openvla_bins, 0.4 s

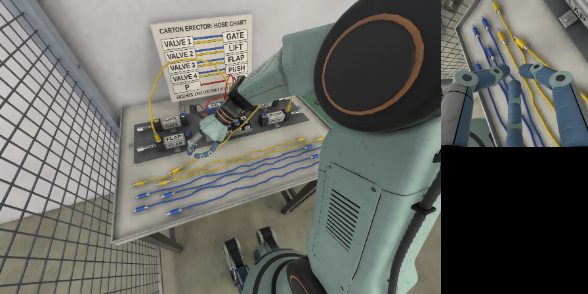R -92 16 555, -63 67 38, 52 1 85, 15, tips 0 -16 147, 14 8 146, -13 8 147. Base. Head -17 53. Camera 553, 0 -60 -80

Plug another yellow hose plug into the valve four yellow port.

91 155 154 101 143 134 27 128 128 128 128 128 128 128 128 128 128 128 128 128 128
